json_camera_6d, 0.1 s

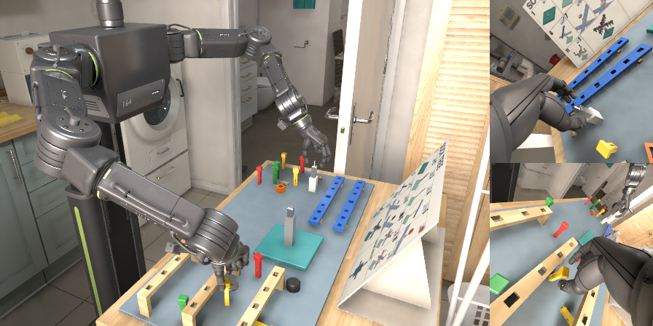R -39 235 797, 2 91 42, 24 -42 88, 21, tips 13 16 104, 13 63 105, 5 36 62, -8 34 56, -18 33 50. L 222 -5 1231, 2 90 43, -89 -18 41, 36, tips 13 -15 105, 20 -64 105, 5 -64 105, -9 -34 55, -18 -33 50. Base. Camera 1476, -2 -90 -43
{"right": {"position": [-0.039, 0.235, 0.797], "rotation": [-0.970, -0.089, 0.227, 0.243, -0.415, 0.876], "gripper": 0.021, "thumb": [0.013, 0.016, 0.104], "index": [0.013, 0.063, 0.105], "middle": [0.005, 0.036, 0.062], "ring": [-0.008, 0.034, 0.056], "little": [-0.018, 0.033, 0.050]}, "left": {"position": [0.222, -0.005, 1.231], "rotation": [-0.452, 0.387, -0.804, -0.892, -0.180, 0.415], "gripper": 0.036, "thumb": [0.013, -0.015, 0.105], "index": [0.020, -0.064, 0.105], "middle": [0.005, -0.064, 0.105], "ring": [-0.009, -0.034, 0.055], "little": [-0.018, -0.033, 0.050]}, "base": [0.000, 0.000, 0.000]}

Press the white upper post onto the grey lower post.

{"right": {"position": [-0.039, 0.244, 0.801], "rotation": [-0.970, -0.087, 0.227, 0.243, -0.414, 0.877], "gripper": 0.021, "thumb": [0.013, 0.016, 0.104], "index": [0.013, 0.063, 0.105], "middle": [0.005, 0.036, 0.062], "ring": [-0.008, 0.034, 0.056], "little": [-0.018, 0.033, 0.050]}, "left": {"position": [0.222, 0.024, 1.244], "rotation": [-0.452, 0.387, -0.804, -0.892, -0.179, 0.416], "gripper": 0.037, "thumb": [0.013, -0.015, 0.105], "index": [0.020, -0.064, 0.105], "middle": [0.006, -0.064, 0.105], "ring": [-0.009, -0.034, 0.055], "little": [-0.018, -0.033, 0.049]}, "base": [0.000, 0.000, 0.000]}
